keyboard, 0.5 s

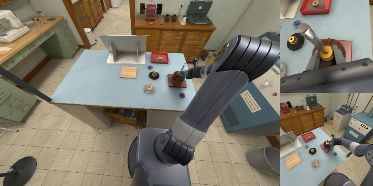R 334 548 564, -23 70 67, 95 1 32, 38. Base. Head 4 56. Camera 1492, 0 83 56, 100 0 0

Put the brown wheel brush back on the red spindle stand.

> f1 z14
